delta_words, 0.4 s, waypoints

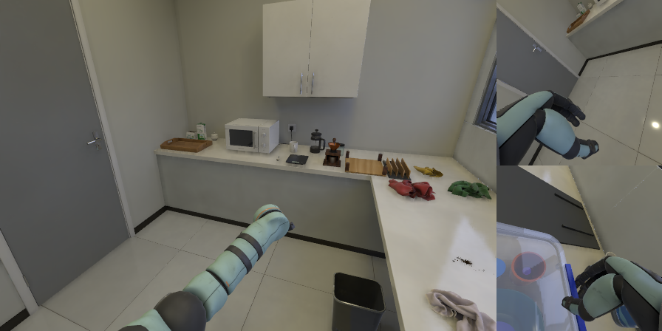R 688 638 -25, -9 100 -3, 94 9 32, 11, tips 17 26 104, 18 54 105, 4 45 102. L -4 525 581, 0 100 2, 65 2 -76, 34, tips 13 -16 105, 18 -63 106, 3 -62 105. Base. Camera 1482, -1 37 93, 100 2 0

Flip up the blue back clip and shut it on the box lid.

R right 0 tipaway 0 close 11t489525489i499479491m500496498 L right 0 open 1t500500500i501500500m500500500 B500500500
